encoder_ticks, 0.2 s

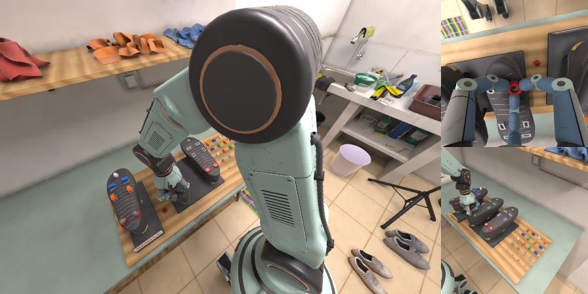R joints -23 12 121 -5 39 -24, 356 152 158, 0 0 -100, 64 77 0, 19, tips 0 -18 132, 16 8 132, -15 8 132. Torso joints 285. Base. Camera 35 163 714, 53 -40 -75, -60 -80 0
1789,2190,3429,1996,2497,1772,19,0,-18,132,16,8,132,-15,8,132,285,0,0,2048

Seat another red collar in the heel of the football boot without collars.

1789,2191,3430,1995,2495,1773,4,0,-16,131,12,6,130,-11,7,130,285,0,0,2048
